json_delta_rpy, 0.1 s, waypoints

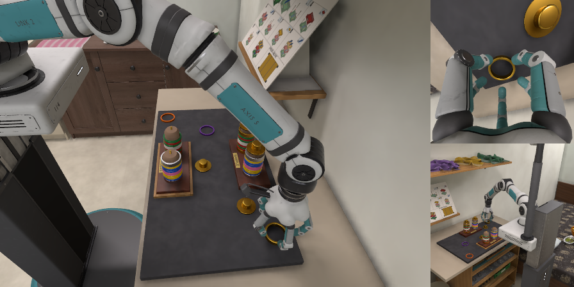R 686 -263 878, 0 0 -100, 97 23 0, 66, tips 0 -41 146, 39 -13 147, 24 33 147, -24 33 146, -39 -13 146. Base. Camera 473 -573 1464, 10 73 -67, 99 -11 3

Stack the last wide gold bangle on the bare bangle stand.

{"arm": {"position": {"x": -0.3, "y": -0.5, "z": -14.2}, "rotation": {"roll": -0.5, "pitch": -0.1, "yaw": -0.4}, "grip": 0.37, "thumb": {"thumb_x": 0.0, "thumb_y": 4.0, "thumb_z": -1.0}, "index": {"index_x": -7.0, "index_y": 2.0, "index_z": -2.0}, "middle": {"middle_x": -4.0, "middle_y": -6.0, "middle_z": -2.0}, "ring": {"ring_x": 3.0, "ring_y": -5.0, "ring_z": -1.0}, "little": {"little_x": 5.0, "little_y": 2.0, "little_z": -1.0}}, "base": {"forward": -0.2, "left": 0.4, "turn_left": 0.0}}
